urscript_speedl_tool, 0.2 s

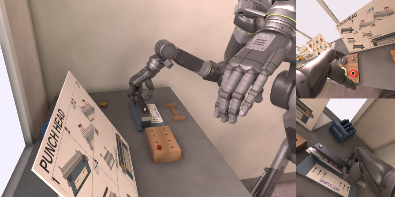R -35 399 897, 0 100 0, -97 0 -23, 7, tips 18 31 107, 18 61 109, 7 44 65, -10 40 58, -20 38 54. L 176 204 438, 0 100 0, 82 0 58, 96, tips 15 12 123, 21 -106 124, 4 -106 125, -13 -107 122, -28 -104 102. Base. Camera 462, -1 40 92, 100 1 0

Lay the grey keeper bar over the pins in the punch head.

speedl(in_tool([0.000, -0.001, -0.009, 0.00, 0.00, 0.00]), a=5) # right
rq_move(234) # right
set_thumb([-0.001, -0.053, 0.023]) # right
set_index([-0.006, 0.055, 0.025]) # right
set_middle([0.000, 0.000, 0.000]) # right
set_ring([0.000, 0.000, 0.000]) # right
set_little([0.000, 0.000, 0.000]) # right
speedl(in_tool([0.000, 0.000, 0.000, 0.00, 0.00, 0.00]), a=5) # left
rq_move(0) # left
set_thumb([0.000, 0.000, 0.000]) # left
set_index([0.000, 0.000, 0.000]) # left
set_middle([0.000, 0.000, 0.000]) # left
set_ring([0.000, 0.000, 0.000]) # left
set_little([0.000, 0.000, 0.000]) # left
set_base([0.000, 0.000, 0.00])
